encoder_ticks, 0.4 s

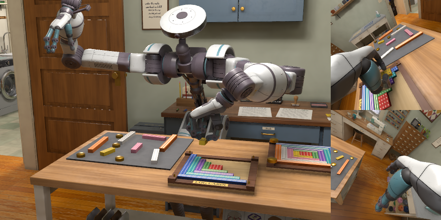R joints 131 70 -51 110 -96 103 -144, 632 -406 1258, 0 0 -100, 100 0 0, 119, tips 21 -14 152, 30 130 154, 6 130 155. L joints 122 57 -82 73 124 -81 -65, 803 381 958, -3 -5 -100, -16 99 -4, 6, tips 24 -38 133, 26 -75 136, 9 -56 79. Torso joints 332. Base. Camera 2043 883 1383, -86 -45 -23, -46 89 -1
3535,2844,1463,3296,957,3216,408,119,21,-14,152,30,130,154,6,130,155,3434,2697,1114,2879,3456,1130,1306,6,24,-38,133,26,-75,136,9,-56,79,332,0,0,2048

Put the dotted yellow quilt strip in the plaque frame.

3536,2842,1464,3294,957,3217,407,119,21,-14,152,30,130,154,6,130,155,3431,2667,1101,2705,3461,1092,1221,0,25,-47,130,28,-66,132,9,-56,79,331,0,0,2048
